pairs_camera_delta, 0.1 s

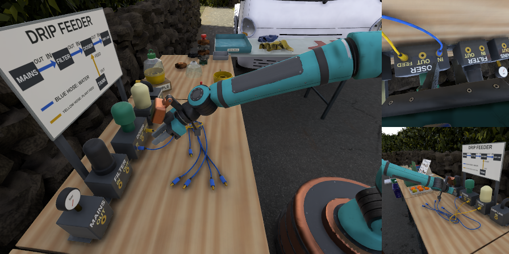R -130 41 629, -77 58 27, 20 62 -76, 30. Camera 1308, -4 -77 -64

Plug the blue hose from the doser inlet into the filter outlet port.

position x=+17 y=-6 z=+3 rotation rx=-0.5 ry=-8.8 rz=-7.4
